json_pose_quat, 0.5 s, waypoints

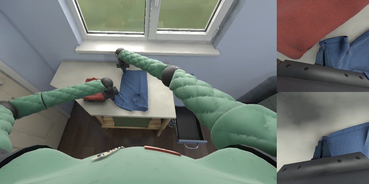R 893 130 794, 0 -5 -100, -3 -100 5, 5. L 598 206 794, 1 -3 -100, 50 -86 3, 4. Base. Head 0 57. Camera 133 5 1638, 53 0 -85, 0 -100 0
{"right": {"position": [0.893, 0.130, 0.794], "rotation": [0.025, 1.000, -0.016, 0.001], "gripper": 0.005}, "left": {"position": [0.598, 0.206, 0.794], "rotation": [0.017, 0.966, 0.259, 0.003], "gripper": 0.004}, "base": [0.000, 0.000, 0.000], "head": [-0.002, 1.001]}

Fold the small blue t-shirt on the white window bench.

{"right": {"position": [0.893, 0.128, 0.806], "rotation": [-0.010, 1.000, -0.020, -0.001], "gripper": 0.007}, "left": {"position": [0.598, 0.186, 0.825], "rotation": [-0.007, 0.977, 0.212, 0.002], "gripper": 0.006}, "base": [0.000, 0.000, -0.001], "head": [0.000, 1.000]}
